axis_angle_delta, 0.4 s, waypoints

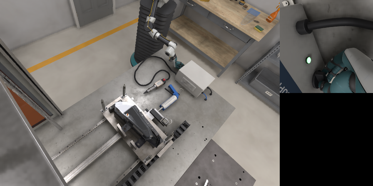R 535 -472 60, 95 29 -9, -5 -14 -99, 8, tips 16 38 124, 20 66 126, 4 56 125, -13 54 122, -27 57 109. Base. Camera 528 -1619 1182, -16 49 -86, 86 49 11

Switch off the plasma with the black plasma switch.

position: -0.1 0.0 0.0; rotation: -0.96 0.28 0.00 18.0; gripper: 0.0; thumb: 0.3 3.0 -1.5; index: 0.1 -2.1 -0.7; middle: 0.0 -0.8 -0.4; ring: 0.0 0.1 0.0; little: 0.0 0.0 0.0
base: 0.0 0.0 0.0
